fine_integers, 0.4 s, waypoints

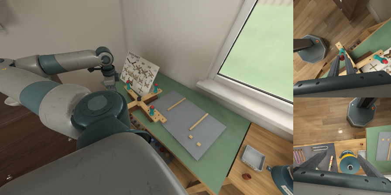R 604 -303 391, 0 0 -100, 0 100 0, 128. L 146 591 214, 0 0 -100, 32 95 0, 20. Base. Head 62 45. Camera 91 73 692, 33 62 -71, 88 -47 0
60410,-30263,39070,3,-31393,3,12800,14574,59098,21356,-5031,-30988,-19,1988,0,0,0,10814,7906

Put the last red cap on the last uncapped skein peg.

60351,-30300,39083,3,-31412,-6,12800,14519,59199,19666,-5005,-30995,-27,892,5,-3,-2,10812,7907
